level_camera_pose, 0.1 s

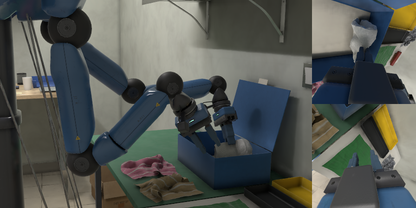R 160 325 1122, 54 82 19, 84 -52 -15, 38. L 275 394 1399, 19 88 -43, 28 -47 -84, 6. Base. Camera 1334, 0 18 98, 100 0 0
R540581531554582519584448485038 L569598600519588457528453416006 B500500500

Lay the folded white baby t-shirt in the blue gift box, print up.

L567599604518588457528453416008
